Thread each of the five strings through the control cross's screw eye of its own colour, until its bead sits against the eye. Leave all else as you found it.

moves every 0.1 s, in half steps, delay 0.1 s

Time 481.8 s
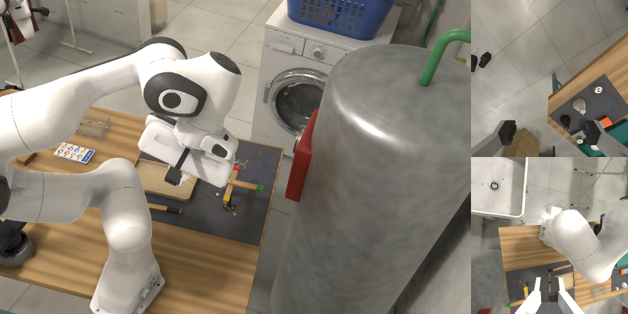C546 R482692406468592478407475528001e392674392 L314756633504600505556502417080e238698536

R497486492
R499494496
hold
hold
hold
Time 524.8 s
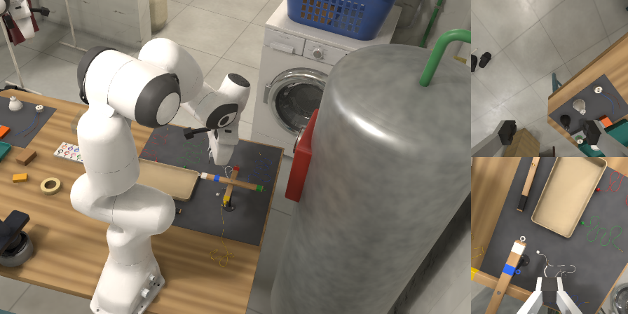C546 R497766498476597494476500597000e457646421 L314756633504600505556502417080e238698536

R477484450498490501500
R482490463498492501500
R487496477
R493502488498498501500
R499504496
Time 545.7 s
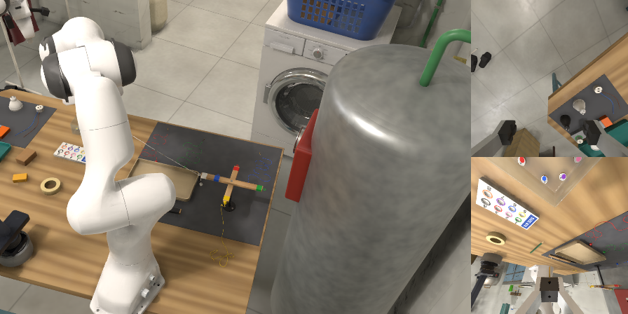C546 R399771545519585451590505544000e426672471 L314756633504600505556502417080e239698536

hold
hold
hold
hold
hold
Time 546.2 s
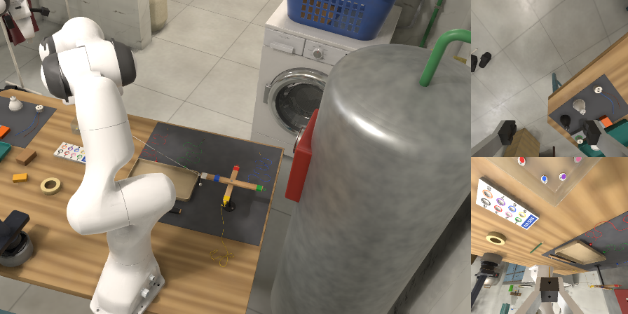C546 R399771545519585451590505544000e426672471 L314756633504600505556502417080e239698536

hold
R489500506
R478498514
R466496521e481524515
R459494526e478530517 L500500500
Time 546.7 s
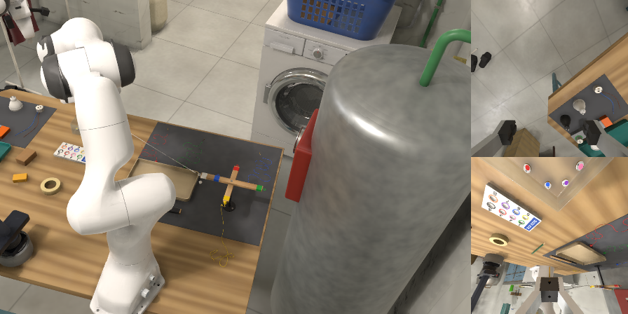C546 R394771548519585451590505544000e423675473 L314756633504600505556502417080e239698536

R461498525e481532517
R471498522
R478498514
R486498508
R492500503
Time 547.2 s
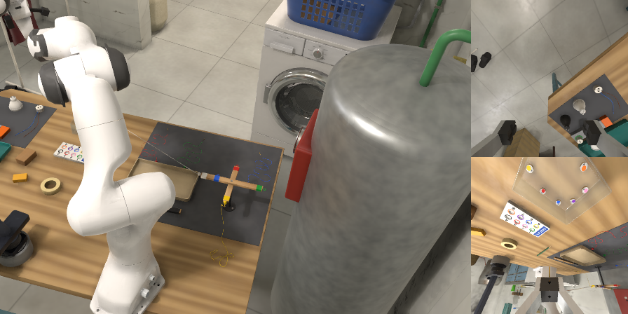C546 R387770553520585451590505544000e420681477 L314756633504600505556502417080e239698536

R495500504
R497500502
hold
hold
R508502494503502500500
R517506487506504501500
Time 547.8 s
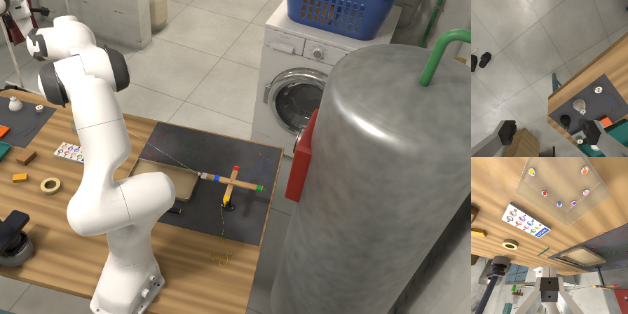C546 R386770553519585451590505544000e420681477 L314756633504600505556502417080e239698536

R533512475511508502500
R550520460516510501500
R569528445523514500500
R583534434528516501500
R589534429530518503500
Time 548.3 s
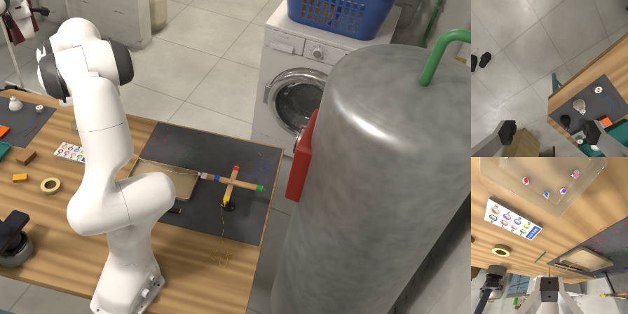C546 R400776543515592462594499535000e428664464 L314756633504600505556502417080e238698536

R587534429529518505500
R585536430528518504500
R583536431526518505500
R583536434526518505500
R583538434525518506500
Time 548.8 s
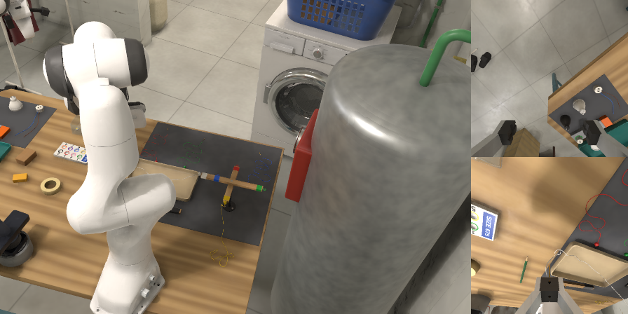C546 R424786524506599486599497517000e440652448 L314756633504600505556502417080e239698536

R574540439522514506500
R567540446519512505500
R556540455512510503500e502506516
R546542462508508501500
R532536473
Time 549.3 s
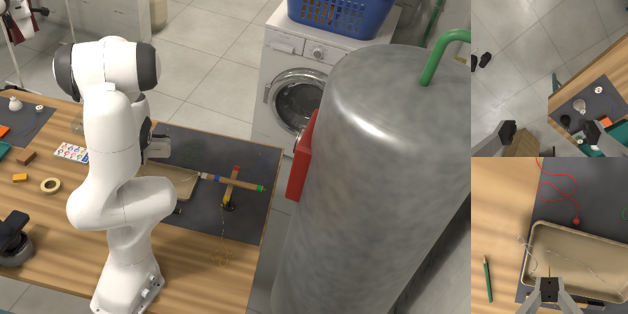C546 R443796509499600504600500504000e444652449 L314756633504600505556502417080e239698536

R519528483
R510518493
R506512495500500500525
hold
hold
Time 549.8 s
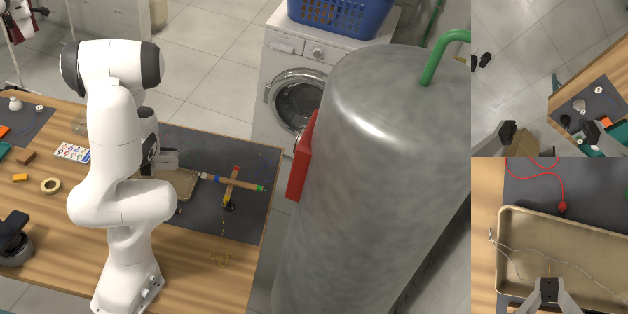C546 R447802506499600505600500503008e445654454 L314756633504600505556502417080e239698536

hold
hold
hold
hold
hold
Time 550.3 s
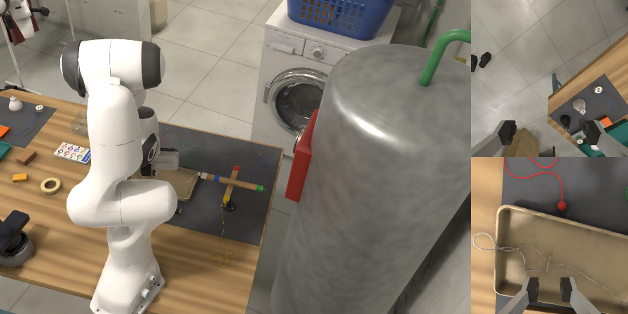C546 R447802506499600505600500503025e445654454 L314756633504600505556502417080e239698536

hold
hold
hold
hold
hold
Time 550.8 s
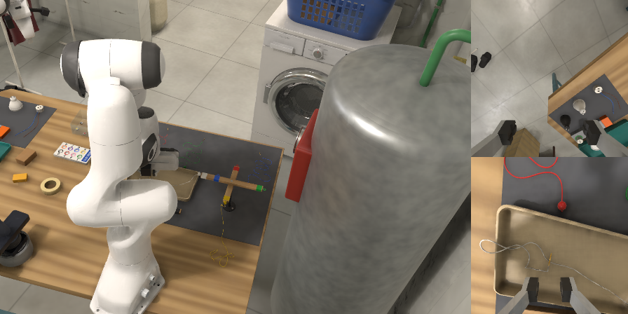C546 R447802506499600505600500504025e445654454 L314756633504600505556502417080e239698536

hold
hold
hold
hold
hold
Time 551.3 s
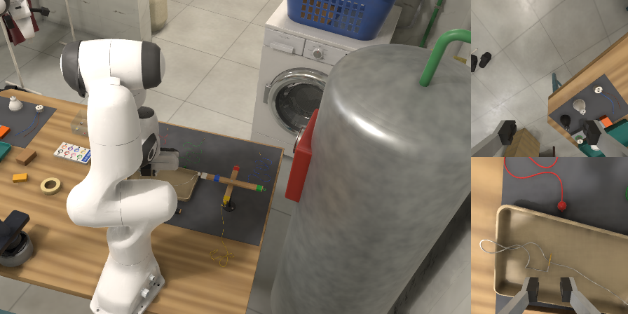C546 R447802506499600505600500503025e445654454 L314756633504600505556502417080e239698536

hold
hold
hold
hold
hold
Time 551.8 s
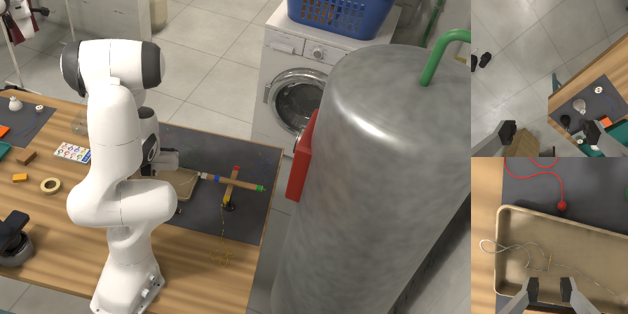C546 R447802506499600505600500503025e445654454 L314756633504600505556502417080e239698536

R504494502
R510486503
R519474505500504500500
R528464511499508498500
R542454516499516496500
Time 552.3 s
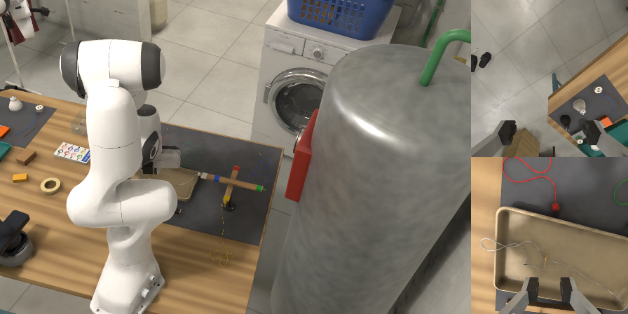C546 R450798507500600505600500501025e446652448 L314756633504600505556502417080e239698536

R556450520498526494500
R567452522500538493500
R574452524500546490500
R579452528499550488500
R583450530500554487500
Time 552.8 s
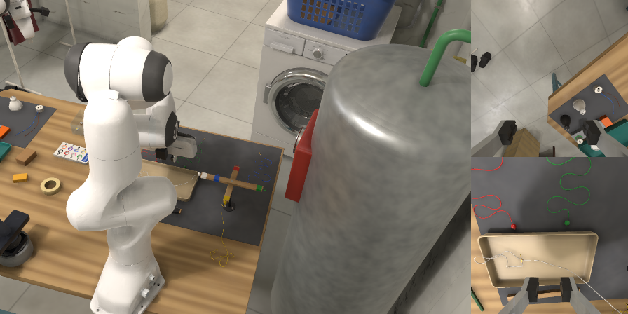C546 R467785513509600503595493468025e453648437 L314756633504600505556502417080e238698536

R581452527503554488500
R578454526504550489500
R579456528506550488500
R583458530506552485500
R589468530507552482500
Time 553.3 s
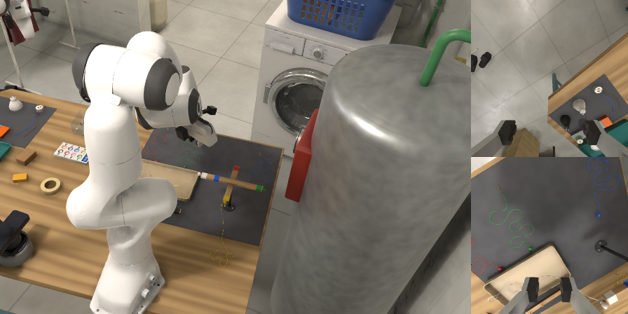C546 R490772521521598499565485426025e456648436 L314756633504600505556502417080e239698536

R590482532508550481495
R586502530507546480500
R581520527506540478500
R578542526506534478495
R578560526505530481500
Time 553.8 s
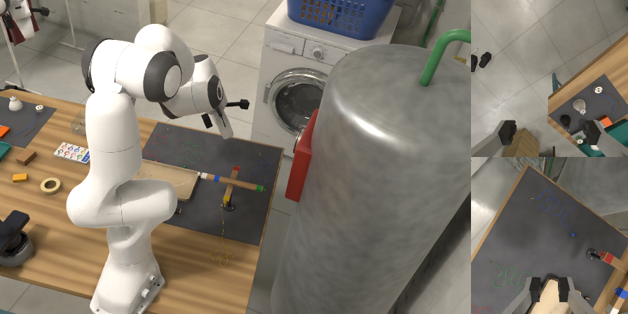C546 R514771530536593492523483404016e456654452 L314756633504600505556502417080e239697536

R572570525508526484500
R569570525510524487500
R569574525511524492500
R569576525514524495500
R564570521516520498497
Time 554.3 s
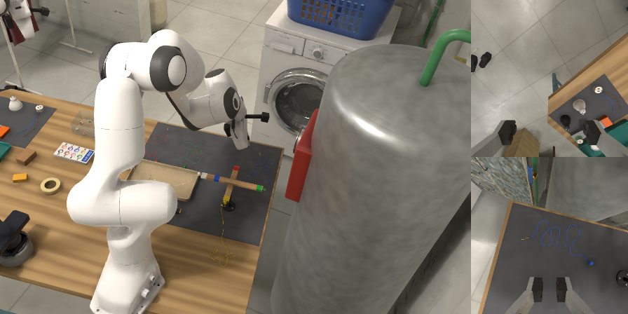C546 R534790537544589488494490401016e460671475 L314756633504600505556502417080e238697536

R553558520514516499500
R535542513510512500500
R520528510508506501500
R509514506506502501500
hold
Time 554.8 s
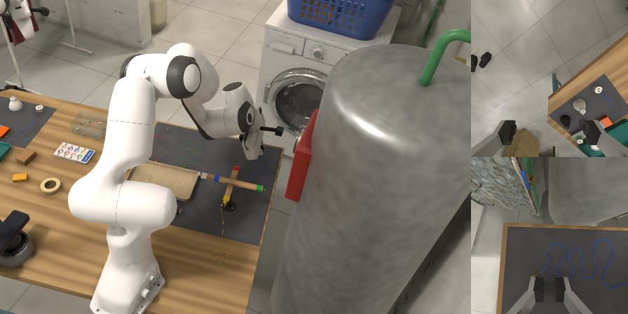C546 R545801541543590491481500402013e466681481 L314756633504600505556502417080e239697536

hold
hold
R506504498502500506500
R513510497503502513500
R525516493505506524500
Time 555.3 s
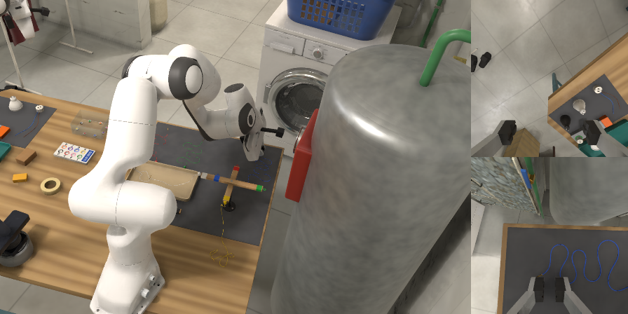C546 R546802541540591492481500402013e470681480 L314756633504600505556502417080e239698536

R528522494507506532500 L500500500
R528520491506506528500
R516518495507504520500
R507512500
R504506499 L500500500
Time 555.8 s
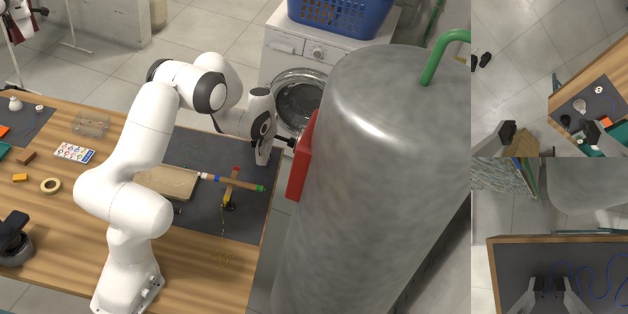C546 R552808540519598495476500403013e484683476 L314756633504600505556502417080e239697536

R498504501
R502506499
hold
R500502500 L500500500
R500502500
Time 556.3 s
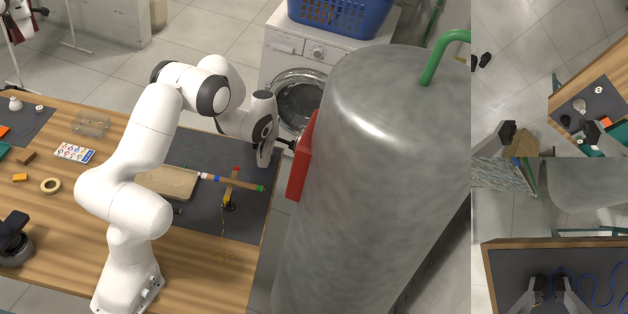C546 R552809540519598496476500403013e484684476 L314756633504600505556502417080e239697536

hold
R500502500
R500502500
hold
R500504500
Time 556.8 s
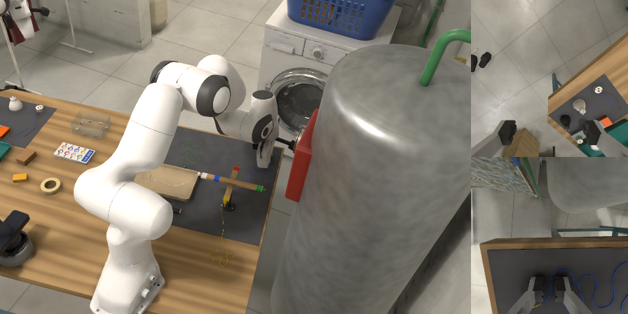C546 R552809540519598496476500403013e484684476 L314756633504600505556502417080e239697536

hold
hold
R500504500498500501496
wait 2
R500504497500500500497
hold
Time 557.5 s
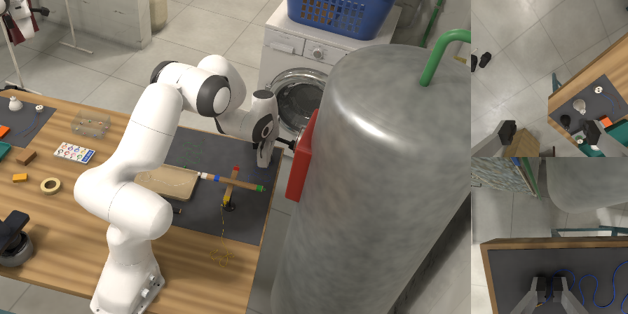C546 R552809540518598495476500403002e484684476 L314756633504600505556502417080e239697536

hold
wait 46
R500496497
R499486496
R499464496500500497500
R496446495499500496500
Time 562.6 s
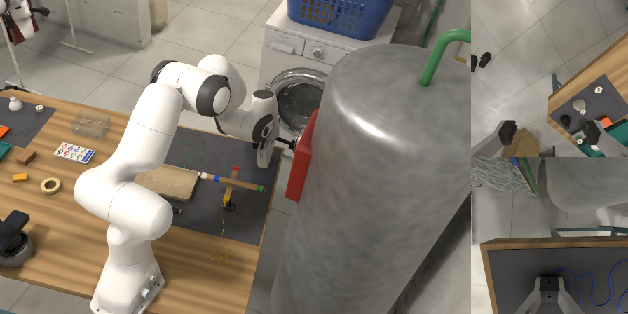C546 R552807539518598495476500403001e483682475 L314756633504600505556502417080e239697536

R497434492498500494500
R497436490497500492500
R497450492498500494500
R496468495499500496500
R499486496
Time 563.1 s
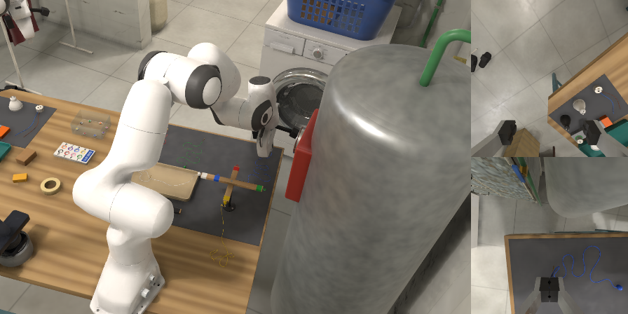C546 R551792537524597494476500403001e478672470 L314756633504600505556502417080e239697536

R500494500
hold
hold
hold
hold
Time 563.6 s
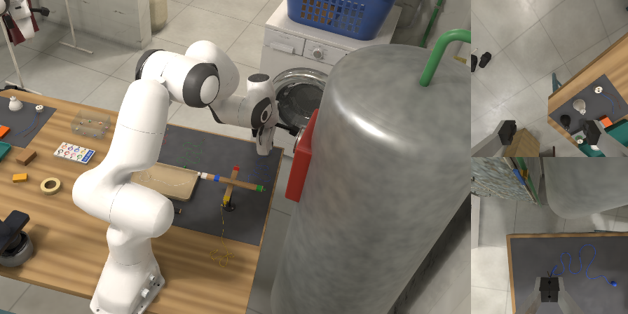C546 R551790537525597494477500403001e477672469 L314756633504600505556502417080e239697536

hold
hold
hold
hold
R499494498498492501500
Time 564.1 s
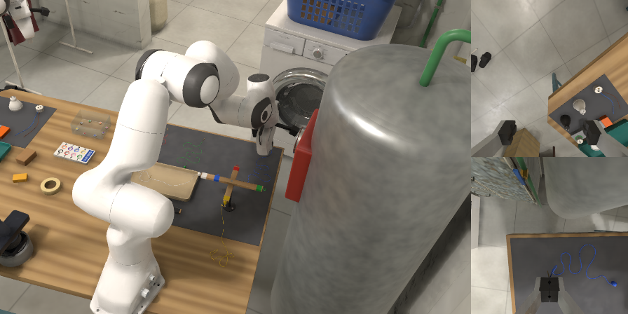C546 R551790537525597494477500403001e477672470 L314756633504600505556502417080e239697536

R498488497497480500500
R497476492497464500500
R490468487496450501500
R485460481496442501500
R472460473496440501500
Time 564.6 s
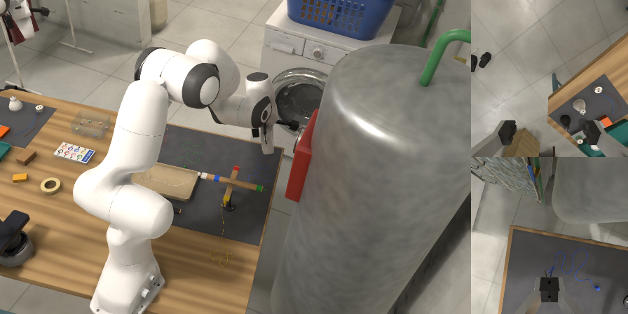C546 R549785535526597499509497400001e477665462 L314756633504600505556502417080e239697536

R458458464494442499500
R443460458494446499500
R431466449494452499500
R426470443496460498500
R428472445496466498500
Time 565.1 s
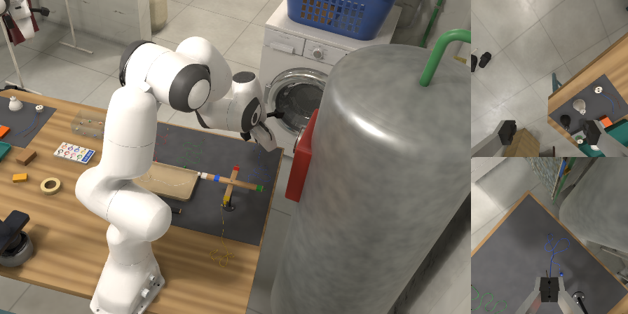C546 R535774523526596508558491419001e469653444 L314756633504600505556502417080e239697536

R435474444496468498500
R441476442496468498500
R443476438496470498500
R446474436496470498500
R451474436496470498500
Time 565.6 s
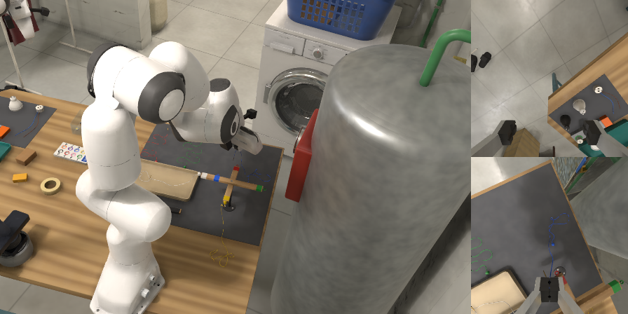C546 R518767506526596514580487442001e457646423 L314756633504600505556502417080e239697536

R456480443496474498500
R461484449496478498500
R471492462497484500500
R481496475499490498500
R490502487
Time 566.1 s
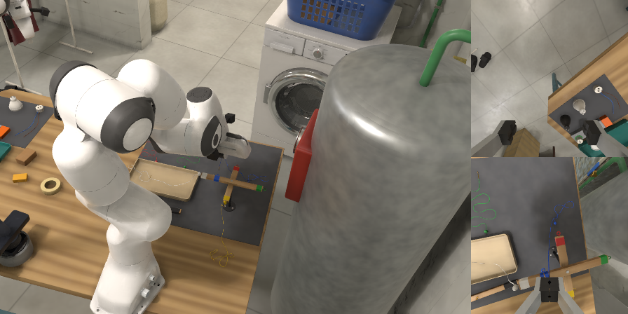C546 R507762493525595518591483461001e448646406 L314756633504600505556502417080e239697536

R496504495498498501500
hold
R500502500
R501500502500502500500
hold
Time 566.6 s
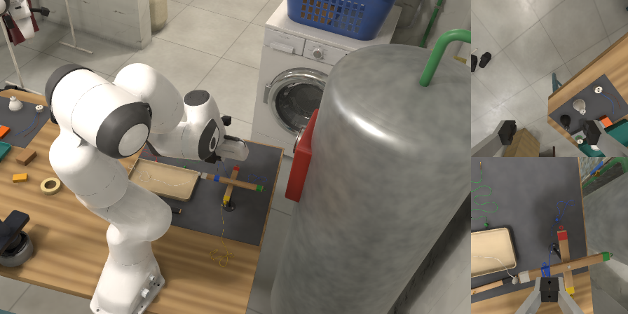C546 R507763492525595517591483463001e448646406 L314756633504600505556502417080e239697536

R500500500
hold
hold
hold
hold
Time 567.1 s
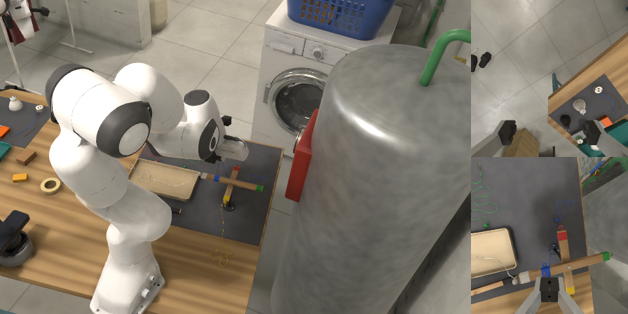C546 R507763492525595517591483463001e448646406 L314756633504600505556502417080e239697536

hold
hold
hold
hold
hold
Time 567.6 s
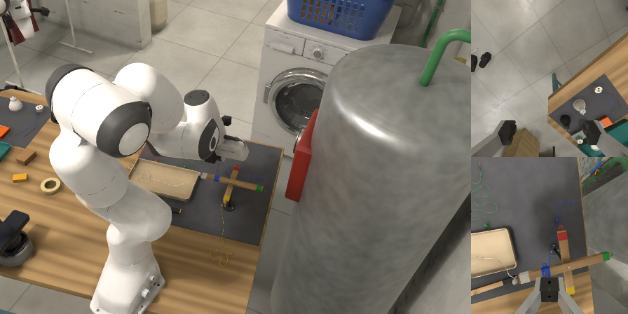C546 R507763492525595517591483463001e448646406 L314756633504600505556502417080e239697536

hold
hold
hold
hold
hold
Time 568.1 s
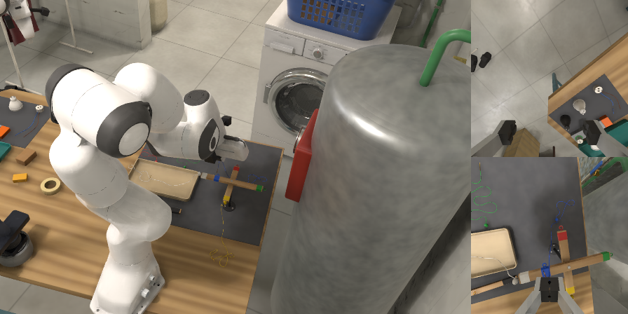C546 R507763492525595517591483463001e448646406 L314756633504600505556502417080e239697536

hold
hold
hold
hold
hold
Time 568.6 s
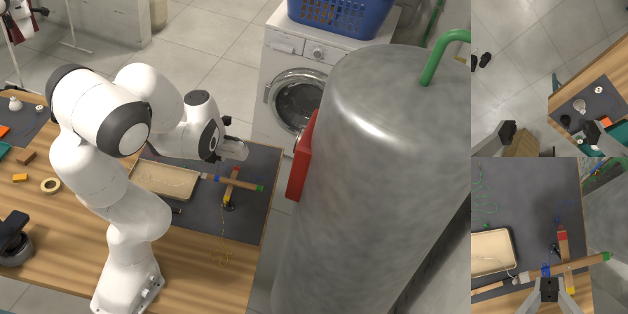C546 R507763492525595517591483463001e448646406 L314756633504600505556502417080e239697536

hold
hold
hold
hold
hold
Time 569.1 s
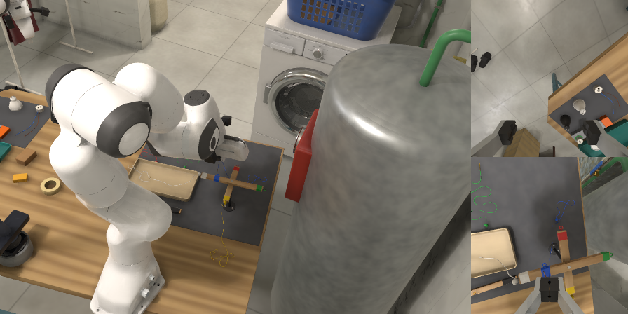C546 R507763492525595517591483463001e448646406 L314756633504600505556502417080e239697536

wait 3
R503500500
R505502504
R506502505
R505502504
R502504503
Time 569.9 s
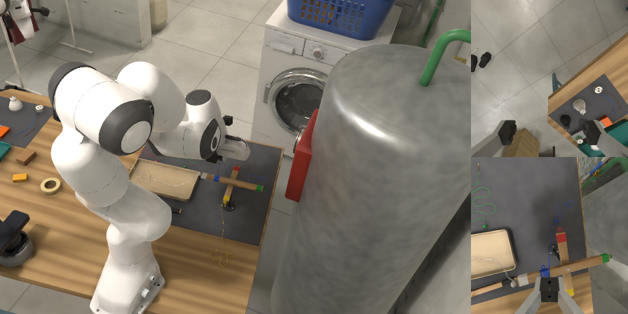C546 R508763493525595517591483463001e449645407 L314756633504600505556502417080e239697536

R500506500
R500508497
R499508496
R498508497
R499506498
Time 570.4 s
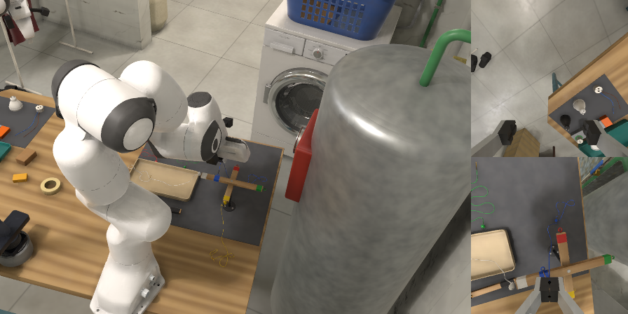C546 R508765492525595517591483463001e450645409 L314756633504600505556502417080e239697536

R500506497
R500506497
R500508497
R499508498
R499508498
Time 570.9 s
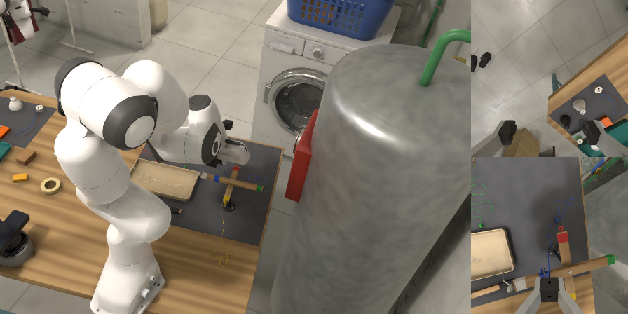C546 R508767492525595517591483463001e450645411 L314756633504600505556502417080e239697536

R500510500
R500510500
R498510501
R500508503
R501506502
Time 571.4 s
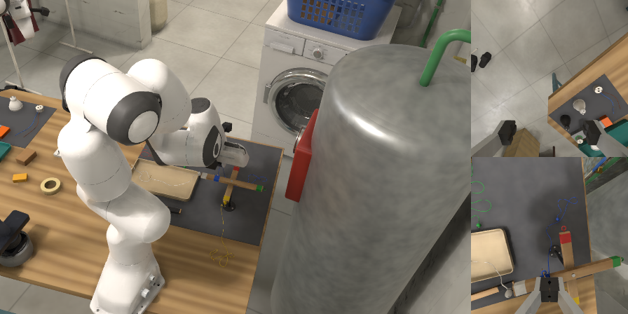C546 R507770492525595517591483463001e452645414 L314756633504600505556502417080e239697536

hold
hold
hold
hold
hold
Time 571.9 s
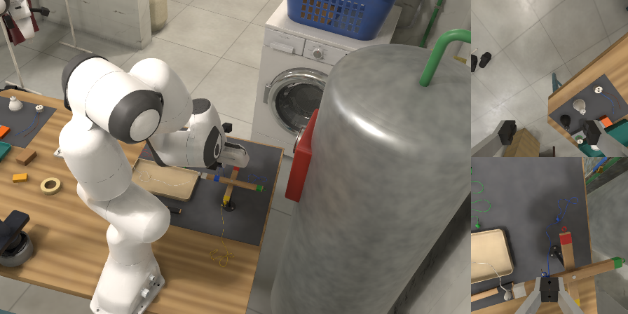C546 R508770492525595517591483463001e452645415 L314756633504600505556502417080e239697536

hold
hold
hold
R498504501
R498510501
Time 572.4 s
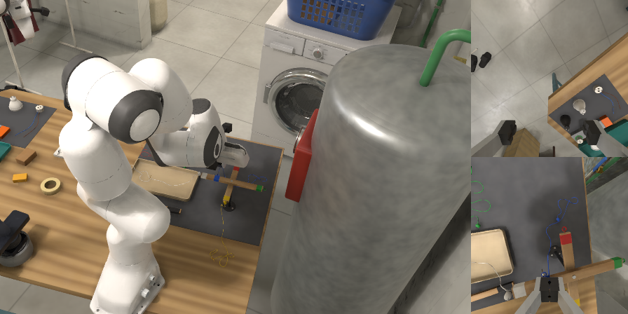C546 R507770492525595517591483463001e452645415 L314756633504600505556502417080e239697536

R500516500
R502520499
R501522494
R500520490
R503514490
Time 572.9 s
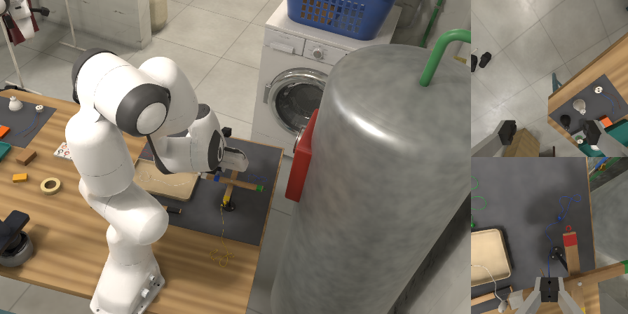C546 R508775491525595517591483462001e456645421 L314756633504600505556502417080e239697536

R501508494500500500512
R500504497
hold
hold
hold
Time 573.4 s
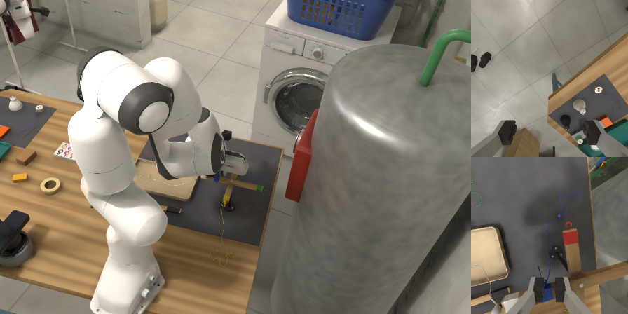C546 R508777490525595517591483462013e457646422 L314756633504600505556502417080e239697536

hold
hold
hold
R500496500497498500500
R501490502490498500500
